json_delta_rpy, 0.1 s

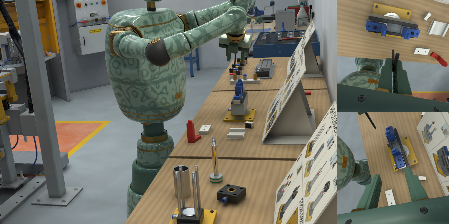R 473 -110 279, -26 56 -79, 97 15 -21, 42. L 408 51 284, -9 -20 -98, 22 -96 17, 5. Base. Camera 1146 -1762 610, -49 82 -28, 87 49 -9

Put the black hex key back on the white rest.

{"left": {"position": {"x": 1.5, "y": -7.0, "z": 7.4}, "rotation": {"roll": -1.1, "pitch": 3.2, "yaw": 9.7}, "grip": 0.00}}
